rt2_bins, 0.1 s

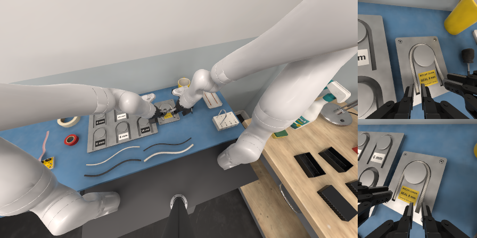R 384 -122 905, 28 33 -90, 31 -92 -24, 16. L 389 -31 907, 29 -34 -89, -23 -93 28, 14. Camera 8 -21 1490, 48 -16 -86, -31 -95 0

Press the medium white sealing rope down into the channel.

0 127 128 129 125 127 126 254 128 130 129 127 126 127 212
